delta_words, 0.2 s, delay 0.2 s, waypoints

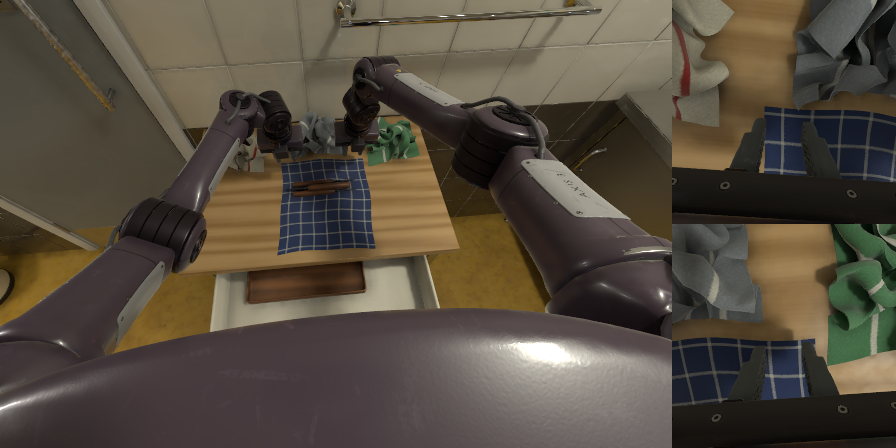R 49 615 570, -3 97 26, 99 0 10, 34. L -143 614 547, -3 97 26, 99 0 11, 34. Base. Camera 787, 0 88 47, 100 0 0

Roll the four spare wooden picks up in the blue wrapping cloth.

R right 0 ccw 1 L left 1 down 2 away 1 tipaway 0 B500500500
